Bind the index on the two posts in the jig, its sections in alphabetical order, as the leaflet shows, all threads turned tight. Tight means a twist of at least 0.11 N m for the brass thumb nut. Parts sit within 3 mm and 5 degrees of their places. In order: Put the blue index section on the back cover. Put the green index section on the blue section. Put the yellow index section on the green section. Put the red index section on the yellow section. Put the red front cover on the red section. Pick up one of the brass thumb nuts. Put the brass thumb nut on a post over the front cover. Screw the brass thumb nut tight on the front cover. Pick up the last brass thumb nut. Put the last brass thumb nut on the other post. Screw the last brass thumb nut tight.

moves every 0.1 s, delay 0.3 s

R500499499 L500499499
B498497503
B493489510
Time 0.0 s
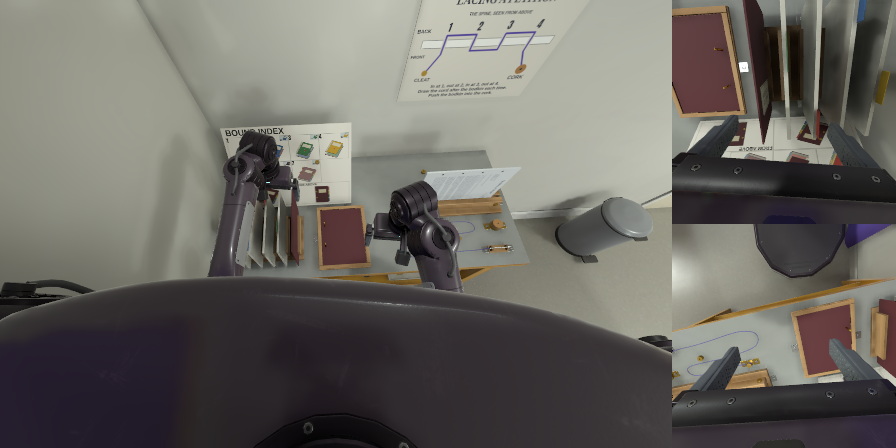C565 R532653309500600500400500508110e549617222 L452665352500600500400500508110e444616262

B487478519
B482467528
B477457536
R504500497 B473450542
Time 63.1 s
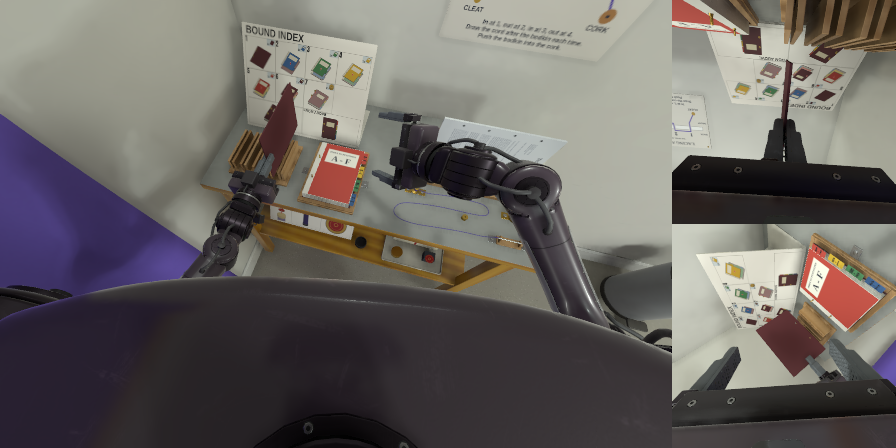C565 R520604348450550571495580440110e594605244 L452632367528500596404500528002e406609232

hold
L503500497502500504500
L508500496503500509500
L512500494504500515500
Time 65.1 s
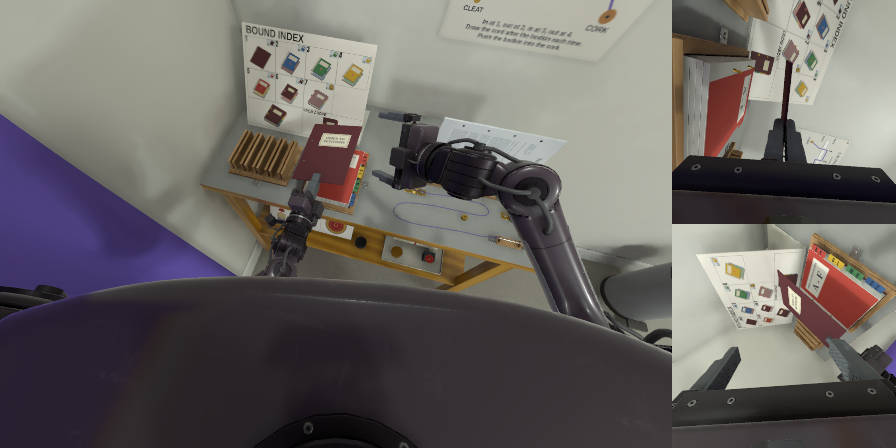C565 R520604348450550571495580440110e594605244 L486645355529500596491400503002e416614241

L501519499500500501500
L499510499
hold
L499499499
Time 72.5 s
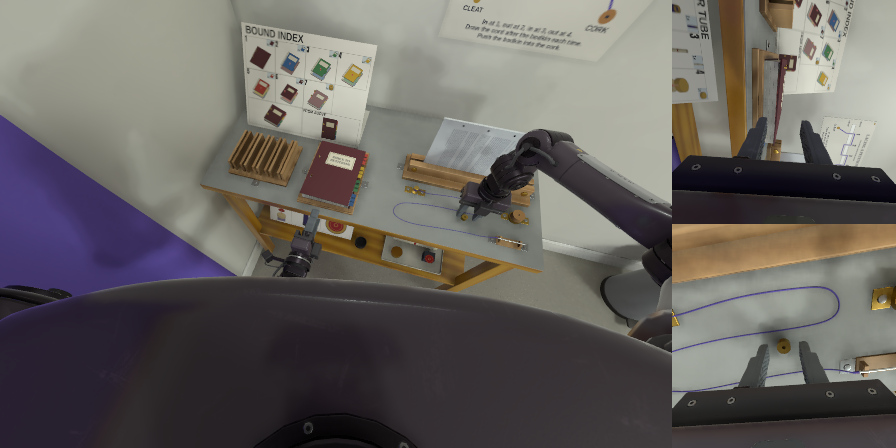C565 R595671337499600500594500467037e611573271 L482659334529505596502400505040e413612230

hold
hold
R499499499500500499464
hold
R499498499500500500500
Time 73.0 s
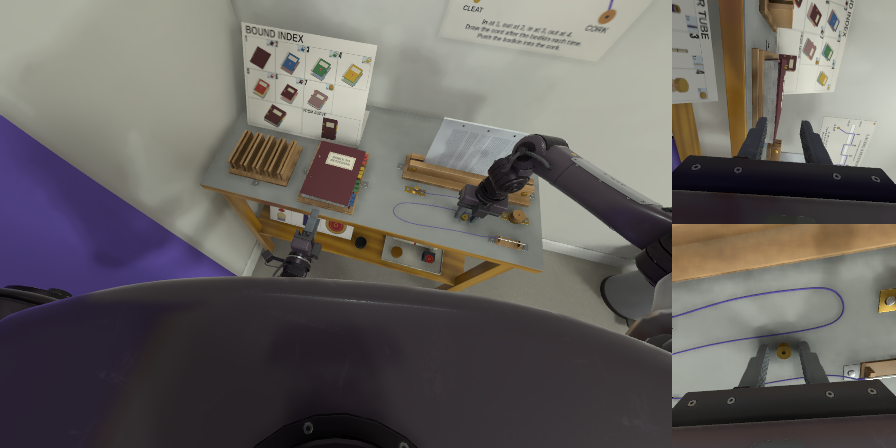C565 R595672337499600500594500467037e611573271 L482659334529505596502400505040e413612230

hold
hold
hold
hold
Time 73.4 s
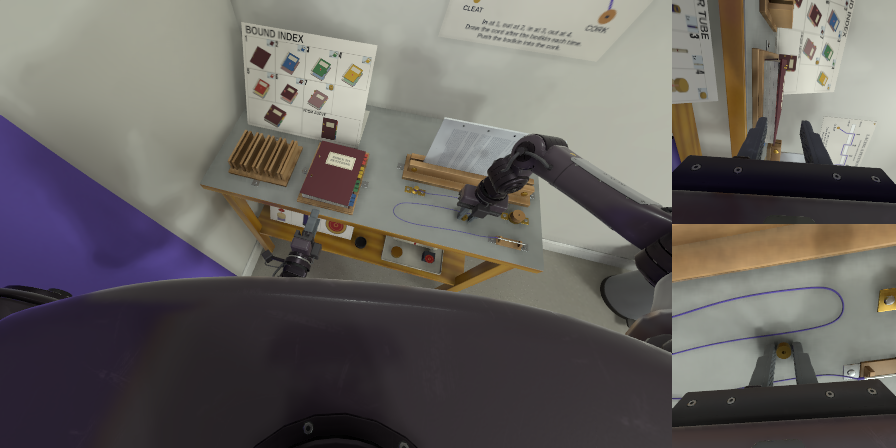C565 R595672337500600500594500467017e611573272 L482659334529505596502400505040e413612230

hold
R499497499 L499497499
R499490499e499491502 L499491499e499492503
R499482500e499482503 L499483499e499483503
R499476500e499478502 L499476500e499479501
R499475499e500479501 L499475499e499479500
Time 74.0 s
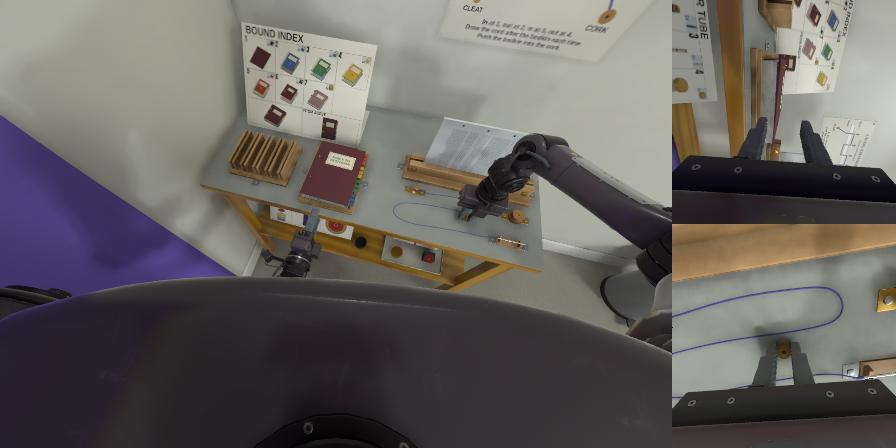C565 R595672337500600499594500467016e611572271 L482659334529505596502400505040e412612230

R499476499e499480501 L499477499e499479501
R499481499e498481502 L499482499e502481502
R499490499e497488503 L499490500e504487501
Le503495501
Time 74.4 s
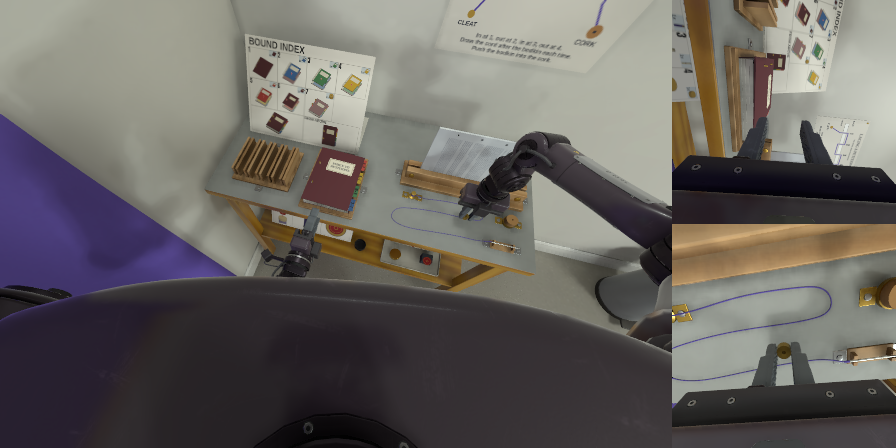C565 R595670337500600500594500467016e611572271 L482657334529505596502400505040e412611230

hold
hold
R499498499
hold
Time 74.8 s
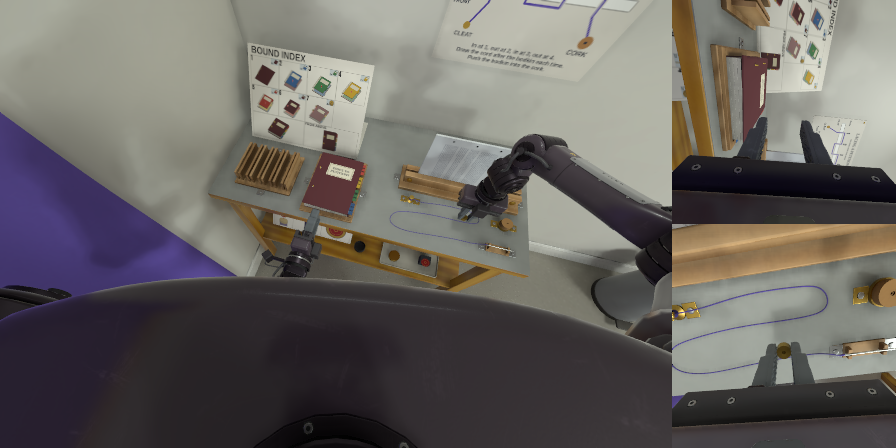C565 R595672337500600500594500467016e611573272 L482659334529505596502400505040e413612231

R494496500
R487492500
R478488501
R469485503500499500500
R460483504500497500500
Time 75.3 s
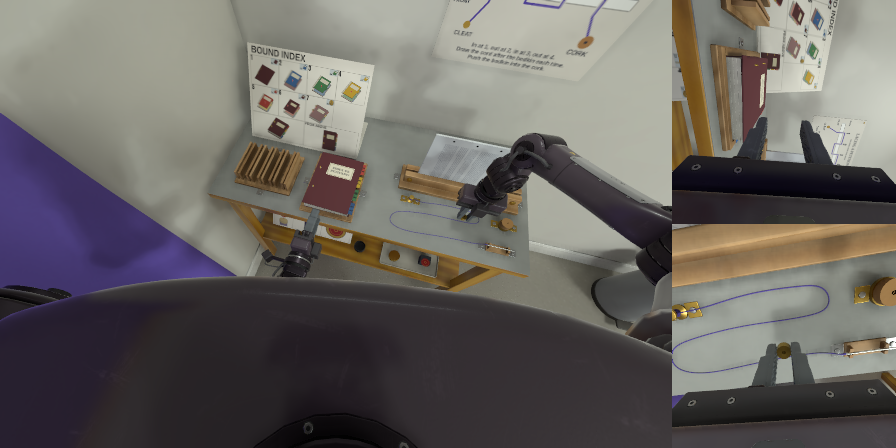C565 R592671337500600500594500467016e610573272 L482659334529505596502400505040e412612231

R454484504500496500500 L499500499
R451487504500494500500e485495523
R449490504500491500500e483487529
R450493504500487500500e479487530
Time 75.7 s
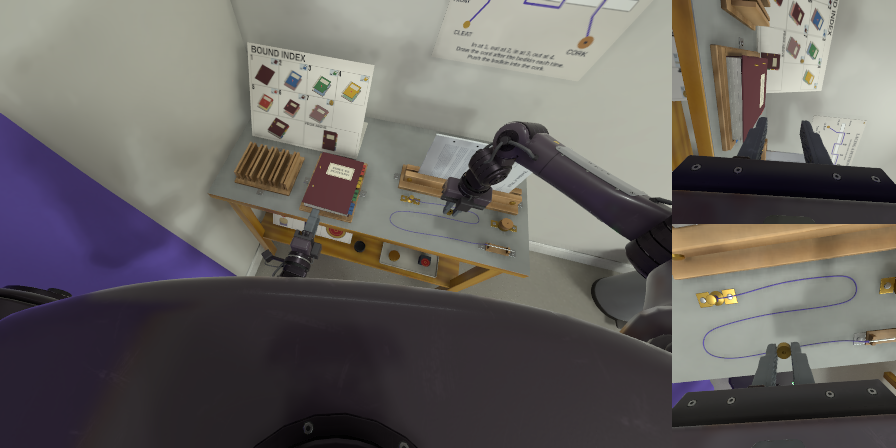C565 R576664339500600500595500470016e607573276 L482659334529505596502400505040e413612231

R450496504500484500500e475495526
R449498504500480500500e471498525
R449500504500476500500e467495527
R450501505500472500500e465495525
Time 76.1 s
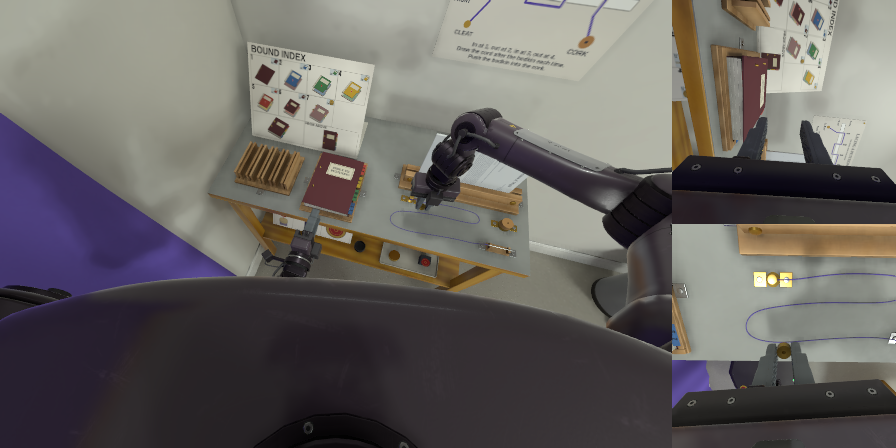C565 R554661341500600500599500489016e599569288 L482659334529505596502400505040e413612230

R450501504500468500500e463499521
R454501503500468501500e464499518
R460502503501470501500
R470502502501476500500
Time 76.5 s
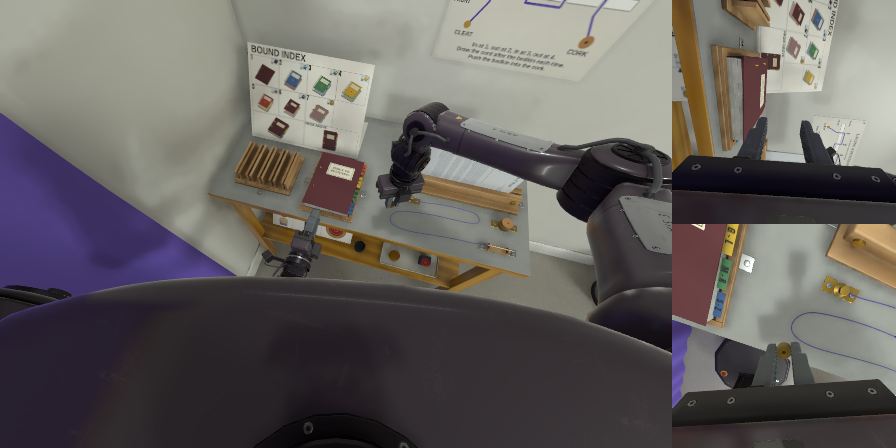C565 R532662344500600499595500531016e584567299 L483659334529505596502400505040e413612230

R479501501500482500500
R489500500500490500500
R496499500
R500499499 L501499499
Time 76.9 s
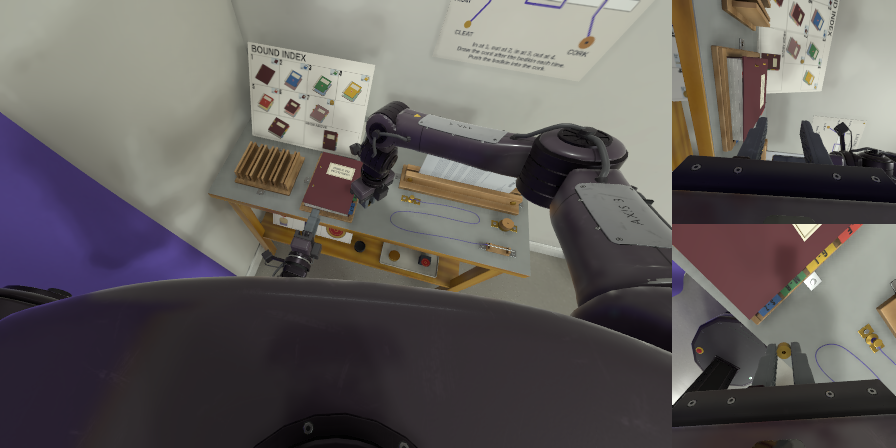C565 R518663345500600499577500564016e572566304 L483659334529505596502400505040e413612230

hold
hold
hold
hold
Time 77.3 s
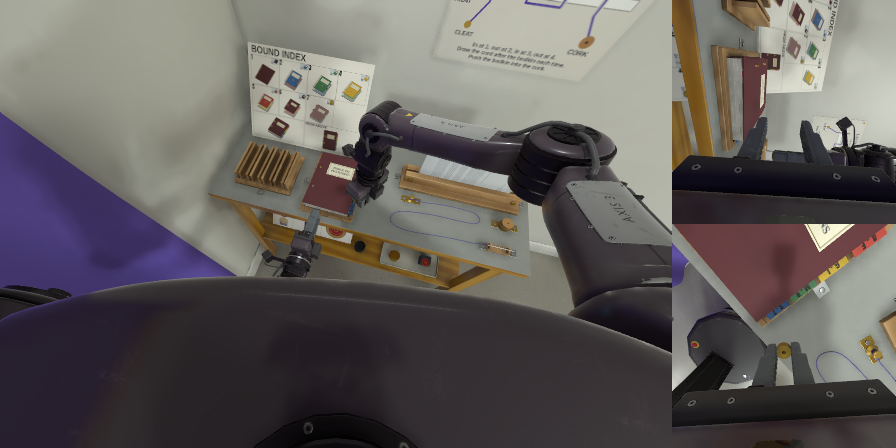C565 R517663345500600500575500566016e571566304 L483659334529505596502400505040e413612230

R502500499
hold
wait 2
B500499501
B503496509
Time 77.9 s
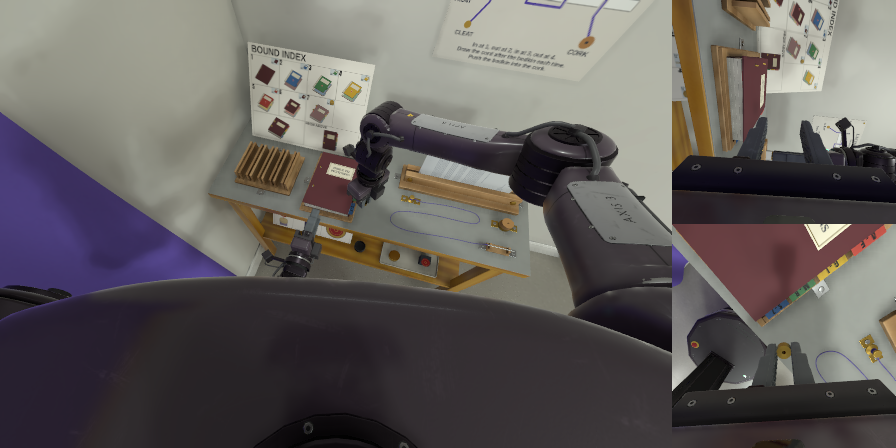C565 R518663345500600500575500566016e572566304 L483659334529505596502400505040e413612230

B507490522
B511484535
R502500500 B515478547
B519474557
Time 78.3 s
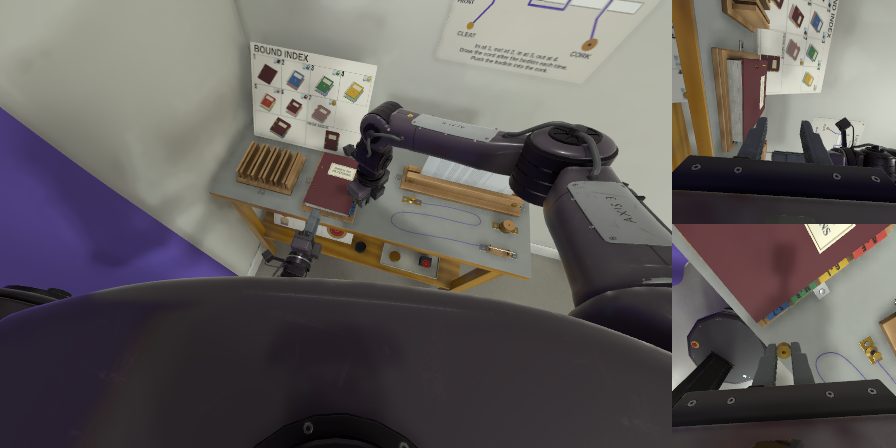C565 R518663346500600500575500566016e572567305 L483659334529505596501400505040e414612231

B522471565
B523468570
B524467574
B525467574
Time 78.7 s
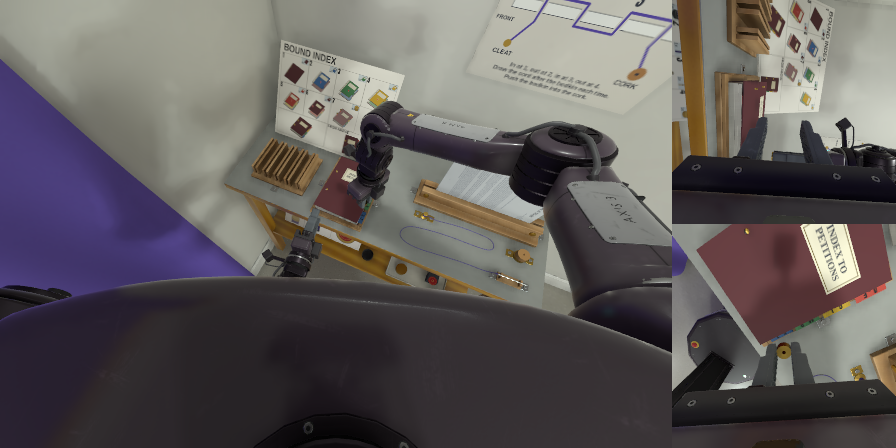C565 R518663346500600500575500566016e571566304 L483659335529505596502400505040e413612231

B524468572
B522470567
B520474559
B516478549
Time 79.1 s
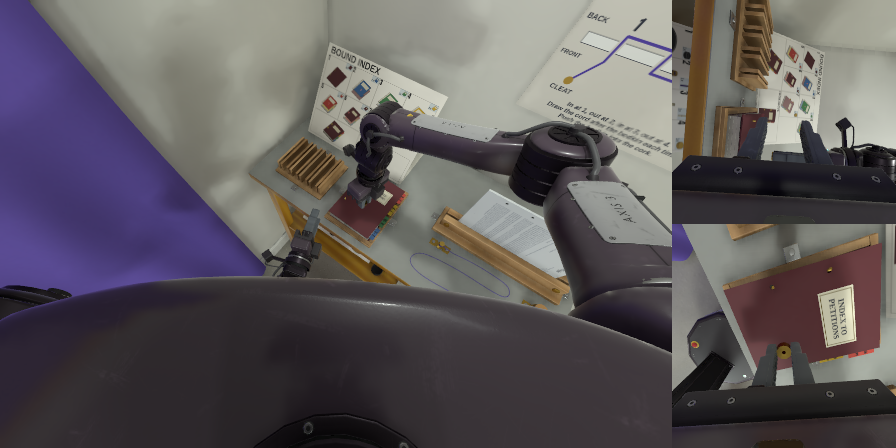C565 R518663345500600500575500566016e571566304 L483659334529505596502400505040e413612230

B512483539
B508488526
B504494513
hold
